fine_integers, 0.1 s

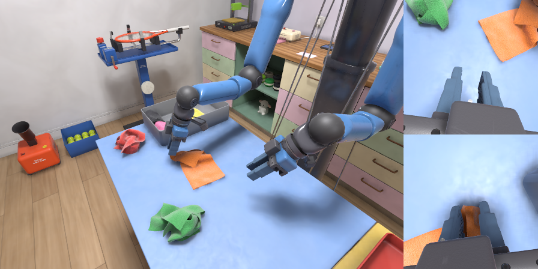R 610 -189 52, 32 -12 -94, -35 -94 0, 24. L 495 112 126, 51 -45 -73, -67 -75 0, 25. Base. Camera 850 402 607, -42 -66 -62, -83 56 -3
60959,-18863,5190,29880,-5474,5217,2407,49451,11191,12564,25247,-9620,9933,2456,0,0,0

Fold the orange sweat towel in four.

60786,-18756,7797,30179,-4048,5396,2407,49169,9041,11210,26226,-9742,8577,2456,-3,-5,0
